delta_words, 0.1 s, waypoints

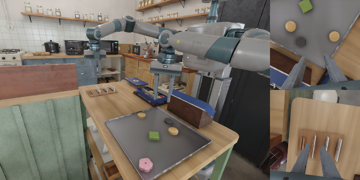R -248 232 856, 0 100 0, 86 0 52, 30. L 138 246 564, 0 100 0, -94 0 35, 51. Base. Camera 345, 2 35 94, 100 -5 0

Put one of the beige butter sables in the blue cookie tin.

R right 0 tipaway 0 L right 20 near 70 ccw 11 B500500500
